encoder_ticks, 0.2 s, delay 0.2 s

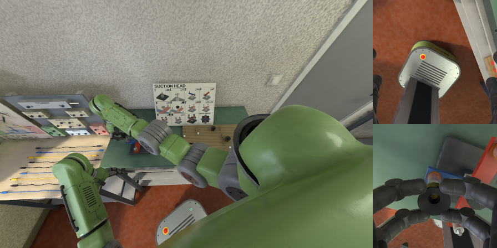R joints -22 43 38 15 140 118 -95, 632 26 117, 0 0 -100, -23 -97 0, 12, tips 19 -15 129, 18 13 129, -18 13 130, -18 -14 130. L joints -1 -31 74 68 123 144 -117, 436 191 69, 0 0 -100, 48 -88 0, 126, tips 18 74 147, 18 -74 147, -18 -74 147, -18 74 147. Torso joints 753. Base. Head -35 52. Camera 96 -42 743, 51 -36 -79, -57 -82 0
1796,2538,2477,2222,3639,3394,972,12,19,-15,129,18,13,129,-18,13,130,-18,-14,130,2035,1696,2892,2818,3447,3687,714,126,18,74,147,18,-74,147,-18,-74,147,-18,74,147,753,0,0,2048,1651,2636

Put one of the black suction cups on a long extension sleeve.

1797,2539,2475,2222,3640,3392,971,0,19,-13,129,18,8,127,-18,8,127,-18,-8,127,2035,1696,2892,2819,3447,3687,714,126,18,74,147,18,-74,147,-18,-74,147,-18,74,147,753,0,0,2048,1651,2636
